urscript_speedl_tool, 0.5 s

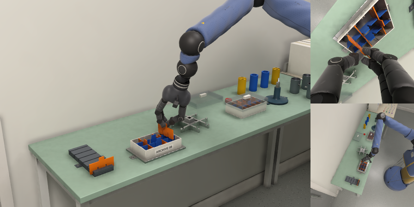R 43 688 1516, -28 93 22, -94 -31 12, 0, tips 0 -7 176, 15 9 178, -15 7 177. Base. Camera 794, 0 37 93, 100 1 0

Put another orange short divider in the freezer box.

speedl(in_tool([0.014, -0.018, 0.028, -0.09, -0.10, -0.02]), a=5)
rq_move(255)
set_thumb([0.000, 0.000, 0.000])
set_index([0.000, 0.000, 0.000])
set_middle([0.000, 0.000, 0.000])
set_base([0.000, 0.000, 0.000])
